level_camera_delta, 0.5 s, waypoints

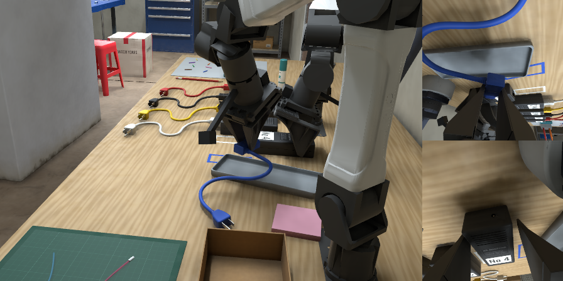R 213 372 847, -34 94 3, -13 -1 -99, 75. L 76 318 723, 32 87 38, -73 -3 68, 23. Camera 1172, 1 40 92, 100 -3 0

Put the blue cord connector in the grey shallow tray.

R504488506504501499500 L503510506499500501495
